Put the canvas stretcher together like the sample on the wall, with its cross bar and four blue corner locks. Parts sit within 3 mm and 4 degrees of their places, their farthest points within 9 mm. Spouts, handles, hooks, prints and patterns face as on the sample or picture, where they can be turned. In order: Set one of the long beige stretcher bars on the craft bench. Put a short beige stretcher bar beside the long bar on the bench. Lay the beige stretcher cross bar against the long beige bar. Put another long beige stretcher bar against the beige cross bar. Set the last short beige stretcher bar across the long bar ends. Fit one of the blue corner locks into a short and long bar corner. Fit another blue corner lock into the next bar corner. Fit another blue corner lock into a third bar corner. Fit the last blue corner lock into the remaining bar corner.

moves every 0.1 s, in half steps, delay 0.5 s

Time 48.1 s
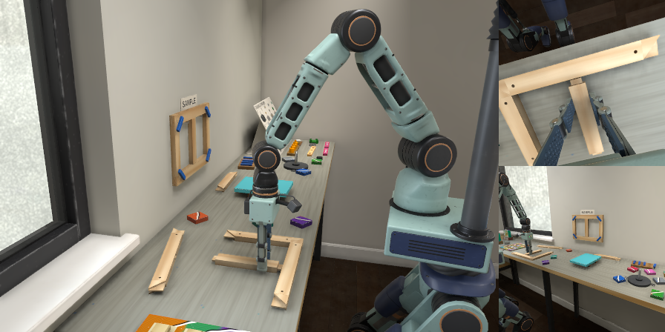C517 R509635493500600500475500403033e557493496

hold
R500496500
R500486500
R500476500
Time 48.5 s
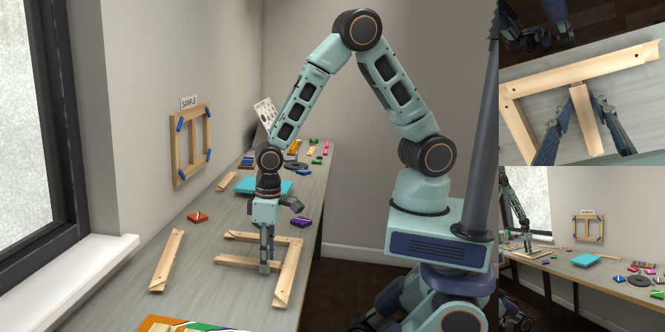C517 R510635493500600500475500403051e558492496

R500470500
R500470500500494500500
R500482500500468500500
R500494500500440500500
R498500501500426500500
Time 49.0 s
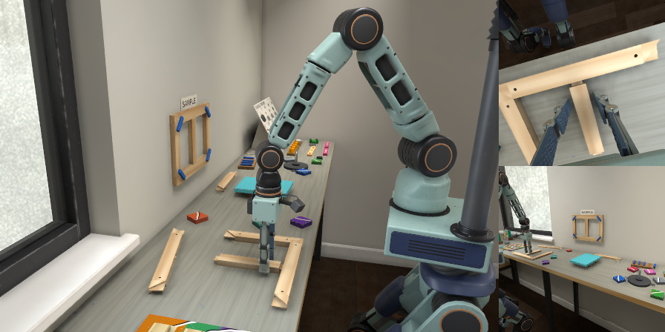C517 R510634493500600500475500403051e559491496

R500500500500422500500
R500500500500422500500
R500500500500424500500
R500500500500424500500
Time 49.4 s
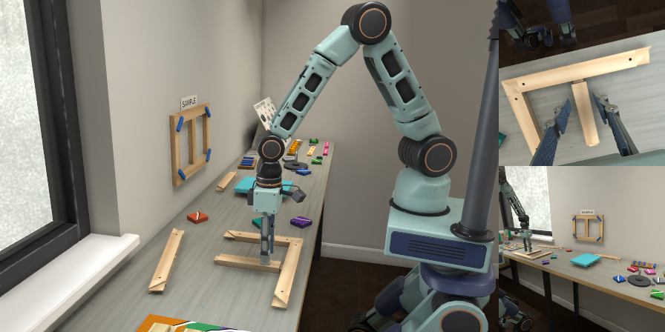C517 R510629493500600500484500401051e563489497

R500500500500428500527
R503500498498450501500
R508500498499476503500
R514500497502484503500
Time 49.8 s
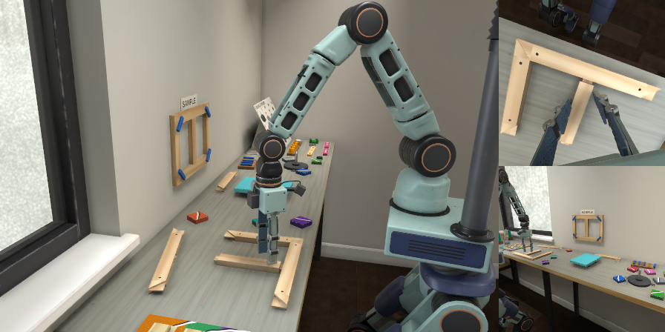C517 R510628493500600500540500409051e562489502

R522500494503480505500
R528500493502474508500
R531500494502470508500
R530500492504470507500
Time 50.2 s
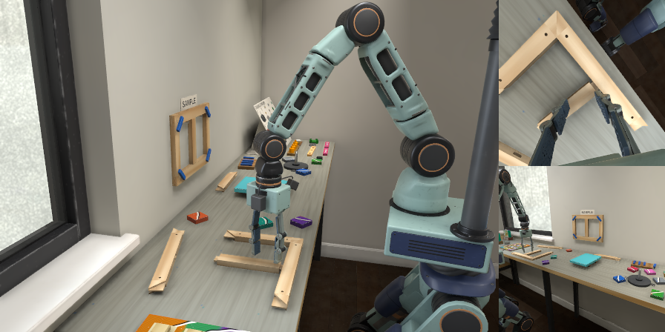C517 R511629493500600500579500439065e562489506

R527502491504472507500
R524512493504476507500
R517522497502484503500
R508528498501492502500
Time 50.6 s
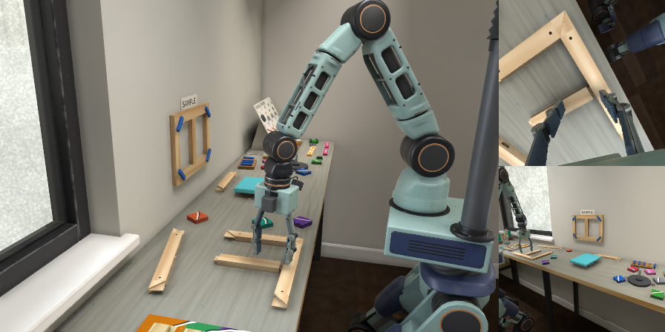C517 R515629492496600501588504452078e565487505

R502526499
R500520500
R498514501500500500494
R498516501
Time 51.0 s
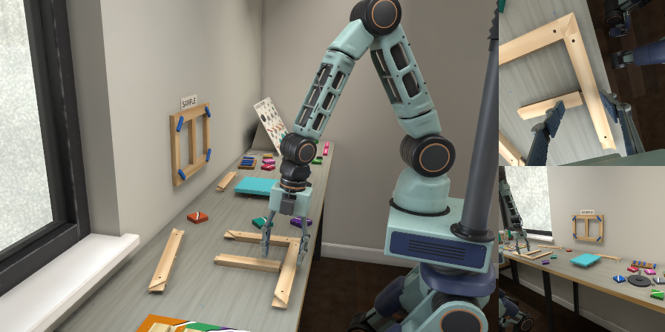C517 R521629490490599503595511472078e570484503

R498518501501500497484
R504518500
R509518499500500496478
R511520499501500497500
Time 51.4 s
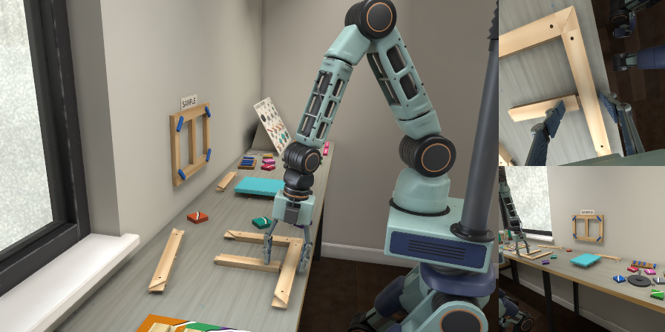C517 R522634490488599503596512475078e566486501

R511520499501500497479
R509522499500500496500
R504524502
R501524502
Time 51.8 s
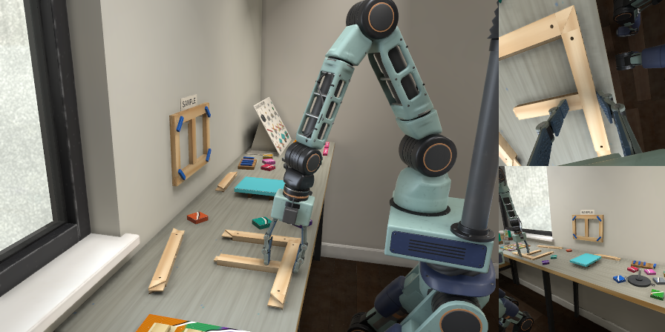C517 R520634490485599504596515475064e566486499

R499520503
R499518503
R499516503
R499514503
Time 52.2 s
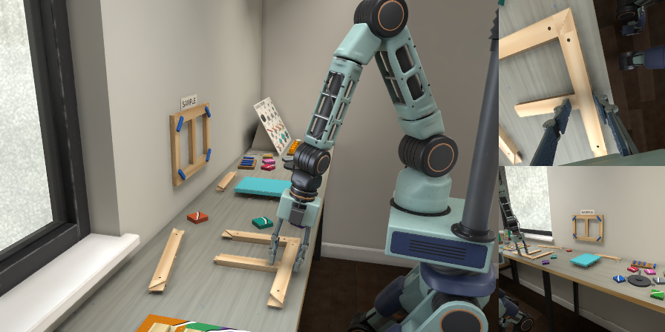C517 R522634489480598505595520476049e569485494

R497512502
hold
R499512503
hold
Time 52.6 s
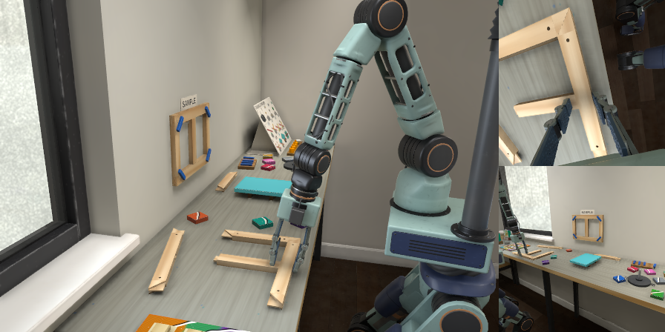C517 R522634489481598505595519476047e569485494

hold
R505500501500502496520
R509488499
R504478500
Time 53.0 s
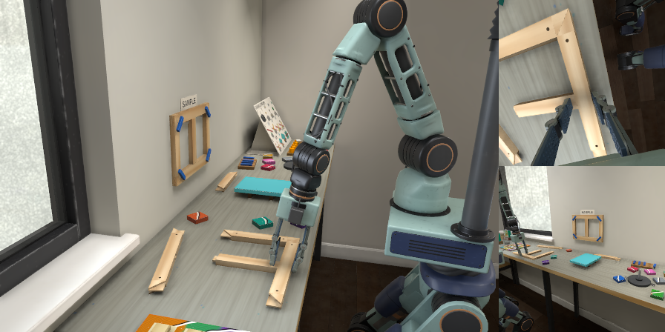C517 R522633489482598505595519476045e569485495

R498474501
R494474501499500498500
R493476500
R496484500
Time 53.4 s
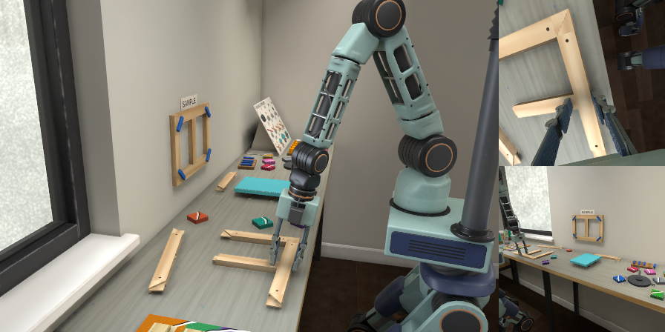C517 R522633490483598505595518475043e570485496

hold
hold
hold
R500488500
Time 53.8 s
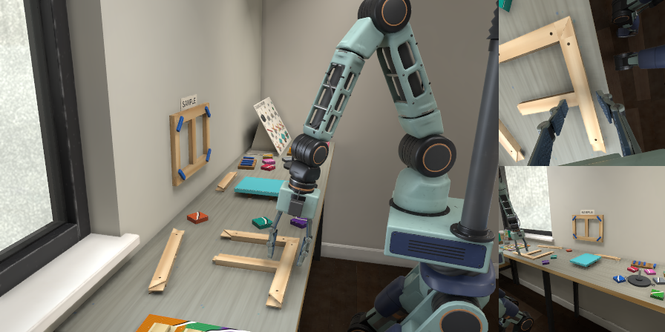C517 R522628490484599504595516475065e574483500

R495476503500498500487
R471470514499496498500
R444474527500496496500
R422486537499494494500
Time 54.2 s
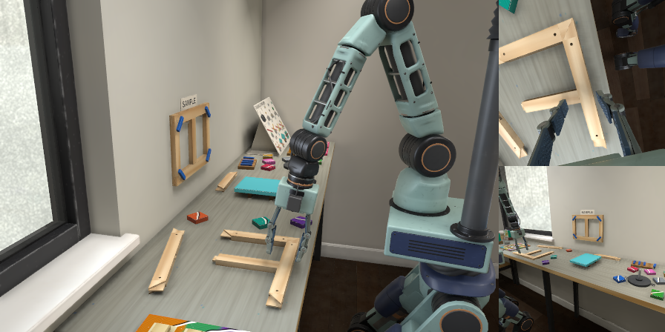C517 R522626490484599504595516475065e575482501

R412496543499492494500
R407500546500492496500
R405500547500492496500
R407500546500492496500
